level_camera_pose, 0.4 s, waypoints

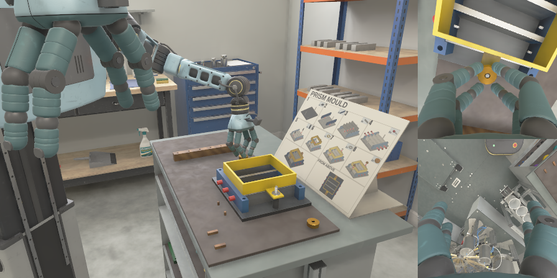R -112 84 288, 0 100 0, 46 0 89, 112, tips 19 -66 131, 19 66 131, -19 66 131, -19 -66 131. L 101 439 979, 6 98 -18, -81 -6 -59, 11, tips 19 14 131, 19 -14 131, -19 -13 131, -19 13 131. Base. Camera 539, -1 37 93, 100 3 0
R472521322500600500546500589112t500500500i500500500m500500500r500500500 L525610495506598482419494441011t500500500i500500500m500500500r500500500 B500500500

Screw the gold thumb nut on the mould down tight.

L525609495506598482518481403012t499500500m500499500r500501500
